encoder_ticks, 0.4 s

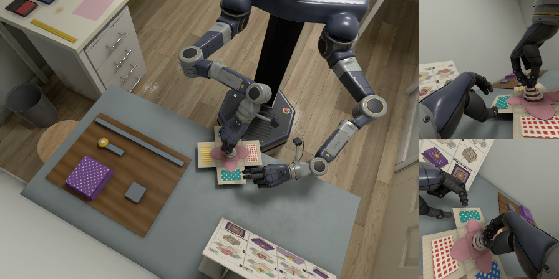R joints 11 92 -78 78 47 -98 82, 598 -45 83, 8 -3 -100, 92 -39 9, 4, tips 15 39 124, 24 57 125, 5 58 124, -10 43 56, -22 41 51. L joints 34 81 -97 55 4 39 98, 672 47 71, 18 -77 -61, -56 43 -71, 36, tips 15 -20 124, 24 -70 125, 6 -72 125, -10 -40 66, -22 -39 60. Torso joints 395. Base. Camera 1025 12 1020, -41 -14 -90, -34 94 1
2173,3092,1156,2932,2578,928,2980,4,15,39,124,24,57,125,5,58,124,-10,43,56,-22,41,51,2435,2965,949,2677,2090,2497,3163,36,15,-20,124,24,-70,125,6,-72,125,-10,-40,66,-22,-39,60,395,0,0,2048

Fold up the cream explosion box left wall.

2173,3092,1156,2932,2578,928,2980,0,17,57,117,22,48,122,5,49,120,-10,43,56,-21,41,51,2433,2955,949,2669,2087,2501,3155,24,15,-26,124,24,-67,125,6,-67,125,-10,-40,66,-21,-39,60,395,0,0,2048
